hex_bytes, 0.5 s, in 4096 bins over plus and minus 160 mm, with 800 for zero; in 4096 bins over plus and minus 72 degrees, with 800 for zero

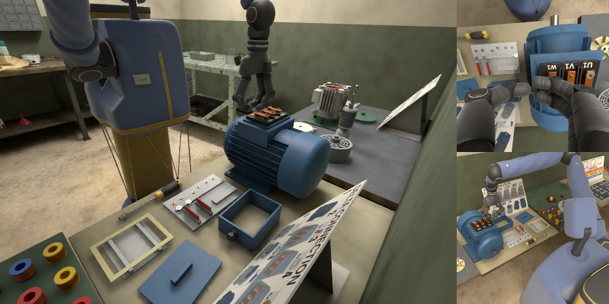R 82 252 700, -1 100 0, 77 1 64, 4, tips 0 -15 159, 15 8 159, -15 15 161. Camera 534, 1 51 86, 100 -2 0

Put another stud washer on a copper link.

792BC38007FD801894FFF800800800800800800800800800
